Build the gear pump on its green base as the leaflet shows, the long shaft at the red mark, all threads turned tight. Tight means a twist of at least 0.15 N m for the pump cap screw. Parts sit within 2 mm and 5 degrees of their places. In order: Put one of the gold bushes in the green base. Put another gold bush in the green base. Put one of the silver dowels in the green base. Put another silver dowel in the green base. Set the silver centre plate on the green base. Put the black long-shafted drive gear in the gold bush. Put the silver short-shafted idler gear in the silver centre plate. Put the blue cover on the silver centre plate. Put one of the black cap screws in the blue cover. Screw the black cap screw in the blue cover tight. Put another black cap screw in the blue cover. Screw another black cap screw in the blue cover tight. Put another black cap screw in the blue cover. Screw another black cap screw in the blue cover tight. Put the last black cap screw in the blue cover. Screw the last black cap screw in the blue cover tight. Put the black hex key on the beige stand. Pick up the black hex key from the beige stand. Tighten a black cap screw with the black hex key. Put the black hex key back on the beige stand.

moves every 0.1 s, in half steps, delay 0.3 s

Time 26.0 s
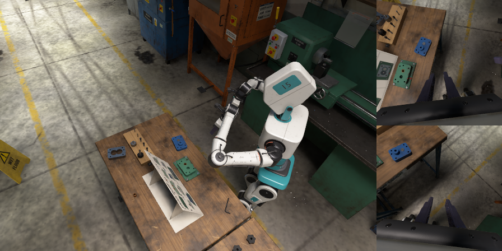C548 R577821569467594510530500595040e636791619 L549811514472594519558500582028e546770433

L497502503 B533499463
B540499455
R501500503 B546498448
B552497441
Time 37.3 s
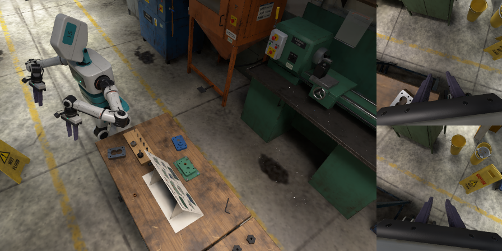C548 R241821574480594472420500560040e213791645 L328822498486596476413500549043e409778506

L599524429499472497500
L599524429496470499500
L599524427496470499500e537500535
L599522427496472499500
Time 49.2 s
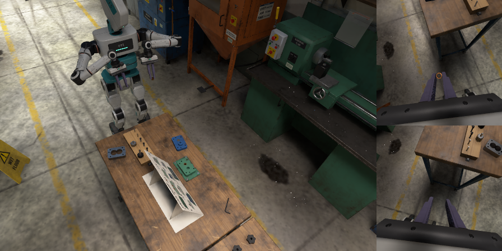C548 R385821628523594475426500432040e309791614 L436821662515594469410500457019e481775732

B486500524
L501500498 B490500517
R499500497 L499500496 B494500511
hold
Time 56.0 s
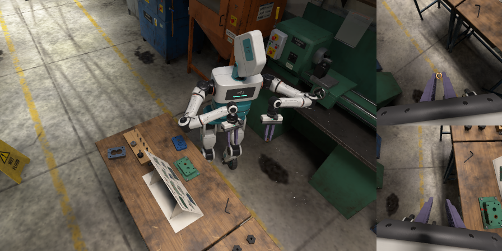C548 R581821495513594469407500464040e505791510 L641821508502594466400500494019e708775557

hold
B500500499
B502500493
B506500483
B510500473
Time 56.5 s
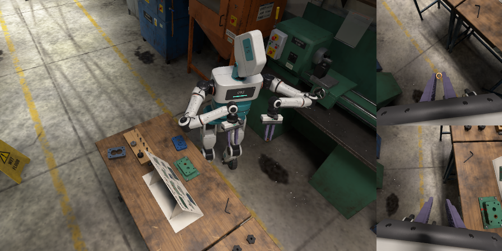C548 R581821495513594468407500464040e506791510 L641821509502594466400500494019e708775557

B513500464
R498500499 L498500499 B516499456
B519499449
B521499442
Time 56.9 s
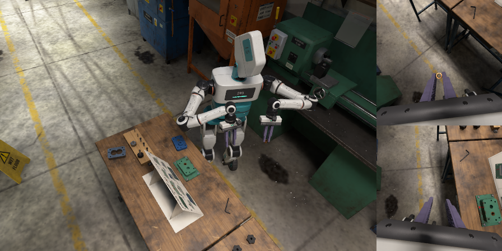C548 R576821493511594468405500468040e501791512 L637821504501594466400500499019e706775549

B523499435
L498500499 B524498430
R497500501 B526498426
B527498424
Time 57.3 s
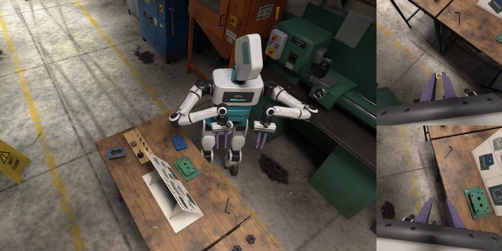C548 R560821489506594466401500483040e489791519 L621821489495594466401500514019e697775523

B528498422
B528498422
B527498423
B526498425
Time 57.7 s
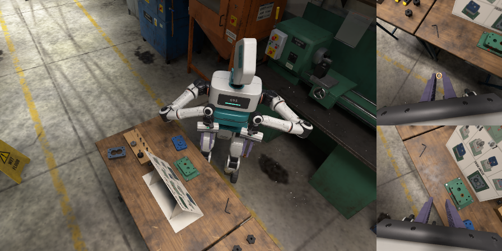C548 R534821487498594466400500506040e472791532 L595821473488594468407500536019e676775489

B525498428
B524499433
B522499439
B519499445
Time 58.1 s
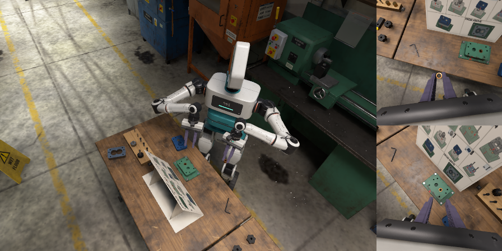C548 R508821491490594467405500530040e459791550 L564821463481594472418500558019e646775459

R500500500 B516499453
B514499461
R503500499 B511500470
L503500499 B507500479
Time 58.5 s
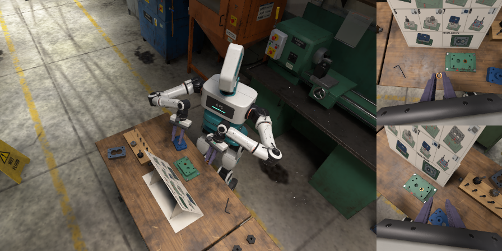C548 R489821499484594470412500548040e451791566 L537821461476594476431500572019e618775441

B504500488
hold
hold
R501500498
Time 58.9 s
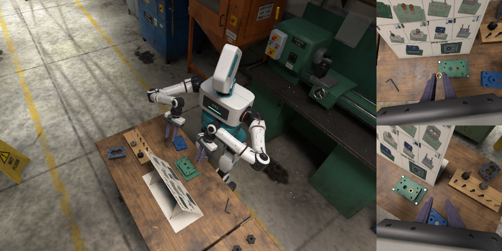C548 R479821504481594472417500556040e449791575 L524821462474594479438500579019e602775434

hold
hold
L484526510499510502500
L469554519498520506500
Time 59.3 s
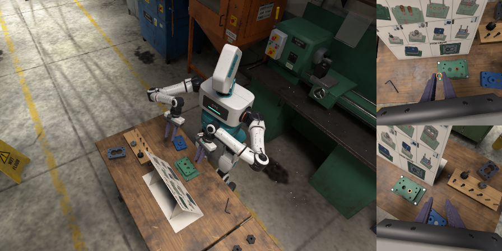C548 R479821504481594472418500557040e449791575 L523821462473594479439500579019e601775434

L457576524498526508500
L454584525498526508500
L463574522496522507500
L476556515496514505500
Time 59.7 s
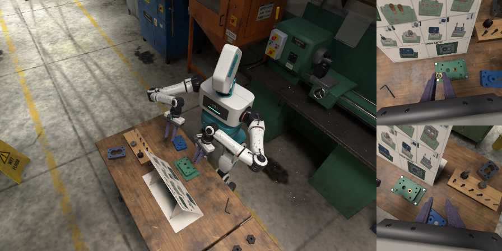C548 R479821504481594472418500557040e449791575 L520827464470593480445500584019e600778434

L487542506499508504500
L495534503
L497520501
hold
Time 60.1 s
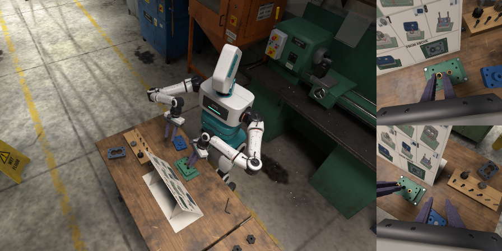C548 R479821504481594472418500557040e449791575 L512843468463592483459500591019e597788435

hold
hold
L501502498
L503506499
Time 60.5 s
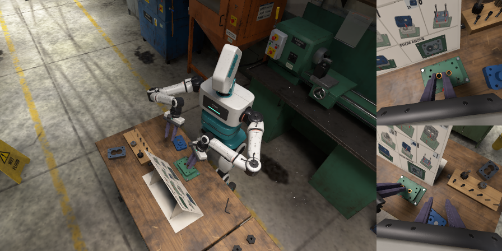C548 R479821504481594472418500557040e449791575 L511848469462591484461500592019e597790435

L502508501
L500508500
L500510500
L500510500
L500506500
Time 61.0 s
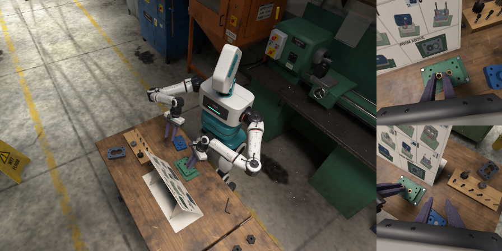C548 R479821504481594472418500557040e449791575 L511849469462591484460500592019e597791435

hold
hold
L500502500500500500513
hold
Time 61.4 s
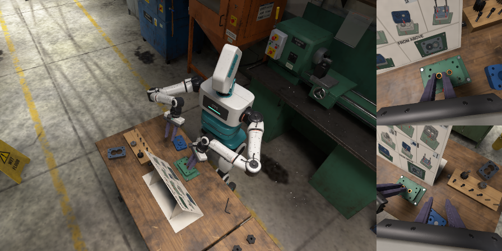C548 R479821504481594472418500557040e449791575 L511851469462591484460500592019e597792435

hold
hold
hold
hold
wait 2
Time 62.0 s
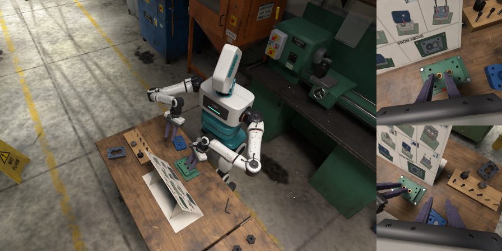C548 R479821504481594472418500557040e449791575 L511851469462591484460500592032e598792435

R473508512500506500490e492486531 L508478490501498498500
R443518528501512498500e483470570 L516458476501494498500
R417524540501516498500e485474592 L534454452503484499500
R400528548503520499500e492494594 L552462431503476497500
R395532550503522499500e501504589 L563472415504474495500
R391534551503524499500 L568478408504472495500
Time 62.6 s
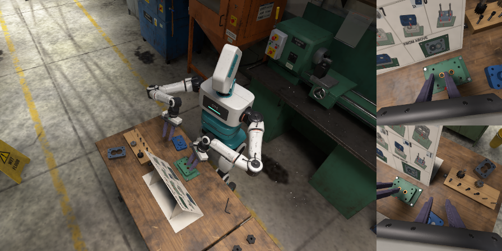C548 R473823507480594473420500561040e447788583 L513846466463591483458500591032e600789435

R390536553502524501500 L570480407503470497500
R393534551500522500500 L570482407501468496500
R405534547500520500500 L571486405501468496500
R418534539502518501500 L569488405501468496500
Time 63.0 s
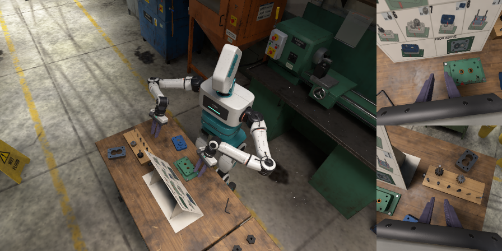C548 R449830518478595478431501573030e446787603 L527839448469593479441499581032e616785433

R440528529501514503500 L566488412501470496500
R458524520499510502500 L560488421499474497500
R470528513499506502500 L544490441498480499500
R478532510500504500500 L527494462498488499500
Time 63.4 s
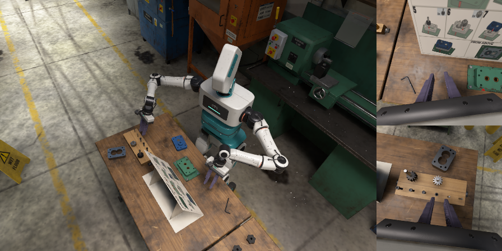C548 R428838528475595483444501583030e449788614 L542836427477594474423499564032e632782436

R490534505 L513498481499494497500
R497532501
R500520500 L500500500
hold
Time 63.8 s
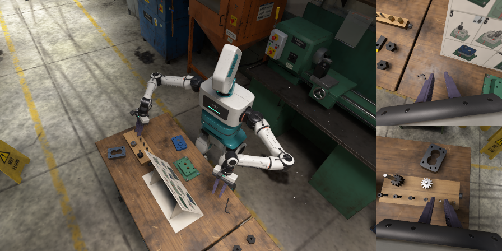C548 R421844532474595484448500586030e450789616 L552834414482594471414499552032e639781438

hold
hold
hold
R502504501501500503500e500510500 Le499510497
R501508503501502503470
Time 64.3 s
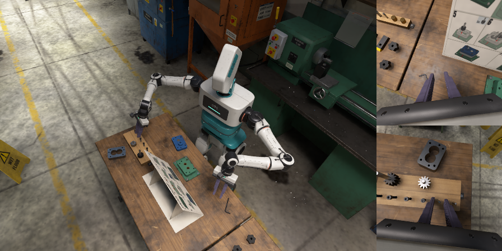C548 R420849532474595484448500586030e450791617 L553834413483594471414500551032e639781438

R501506503
hold
hold
hold
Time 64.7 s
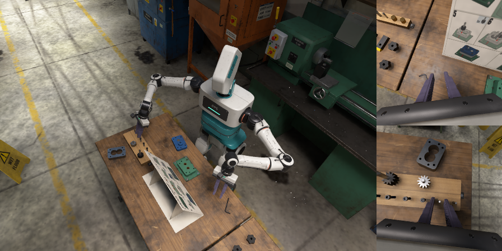C548 R420850532473595485449499586030e450792617 L553834413483594471414500551032e638783438

hold
hold
hold
R500470500
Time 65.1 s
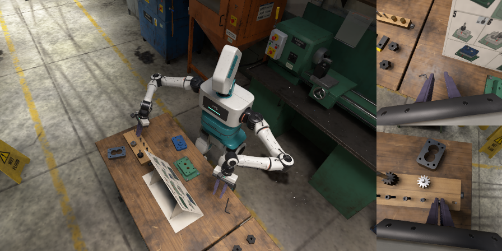C548 R421850533473595485449499586007e450792617 L553834413483594471414500551032e638783438

R503438497500498500500
R523420482501494498500
R545420464501488498500
R567438448503482499500
R584462437503478499500
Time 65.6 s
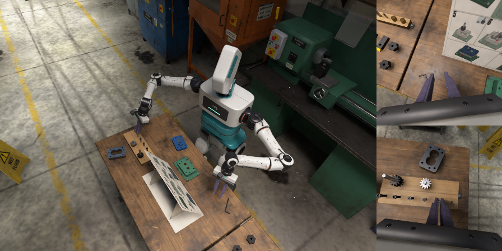C548 R421841532473595484448500586007e450790617 L553834413483594471414500551032e638783438

R593480427503474499500
R598492425501474498500
R601500423501474498500
R603504422501472498500
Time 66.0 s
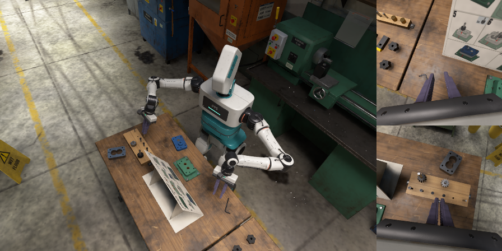C548 R437829519476595482436499577007e447788605 L553834413483594471414500551032e638783438

R601504421501472498500e511502409
R601506423499472497500e516496413
R601506423498472499500e522498413
R601506423498474499500e532506407
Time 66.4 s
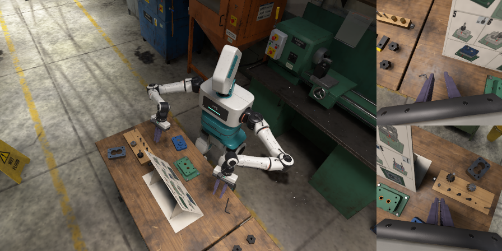C548 R460829502482596478421499562007e447790585 L553834413483594471414500551032e638783438

R601504421498474499500e537502411
R601508423496472499500
R598512425496472501500
R595514428496474501500
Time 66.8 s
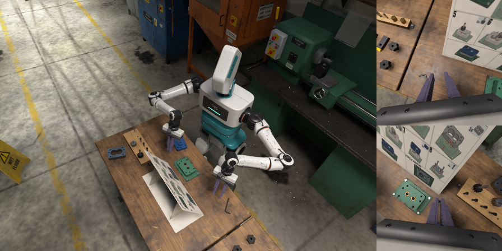C548 R483830485487596475410499544007e452790564 L553833413483594471414500551032e638783438

R578518441496480499500
R557520455496484499500
R540522467498488499500
R531524476497492501500
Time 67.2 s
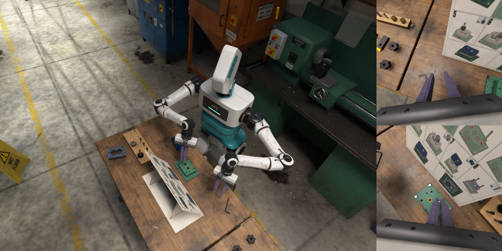C548 R504833469492595471403499525007e463789545 L553834413483594471414500551032e638782438

R519528485
R511530493498498499500
R503520497
hold
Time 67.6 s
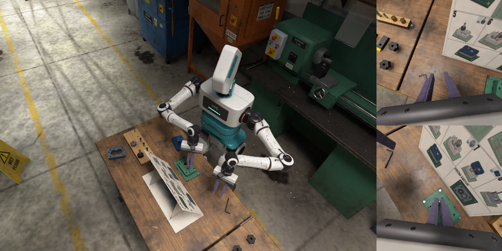C548 R513838462494595470401499517007e470791538 L553834413483594471414500551032e638782438

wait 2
R499502502
R499506502
R500510500
R500510500
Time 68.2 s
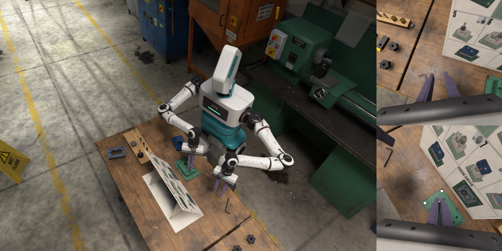C548 R514842461494595469401500517007e470793538 L553834413483594471414500551032e638782438

R500510500
R500510500
R500510500
R500510500
